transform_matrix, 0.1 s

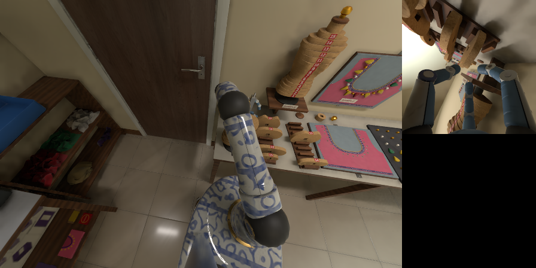R 613 50 143, 16 -83 -53, 98 19 1, 38, tips 0 -27 147, 23 14 146, -23 14 146. Base. Camera 6 174 743, 50 18 -85, 33 -94 0
matrix: -0.088 0.983 0.164 0.613 0.521 0.186 -0.833 0.050 -0.849 0.012 -0.528 0.143; gripper: 0.038; thumb: 0.000 -0.027 0.147; index: 0.023 0.014 0.146; middle: -0.023 0.014 0.146
base: 0.000 0.000 0.000

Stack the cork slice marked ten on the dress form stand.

matrix: -0.093 0.984 0.152 0.615 0.492 0.178 -0.852 0.037 -0.866 -0.004 -0.501 0.123; index: 0.023 0.013 0.147
